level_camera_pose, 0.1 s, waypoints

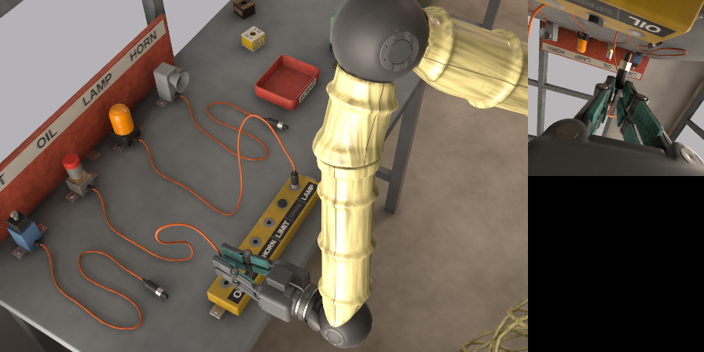R -100 983 566, -85 6 52, -52 1 -85, 15. Camera 1953, -3 79 61, 100 4 0
R475746392415506552448501415015

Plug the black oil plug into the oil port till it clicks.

R475747392415508552448501415000
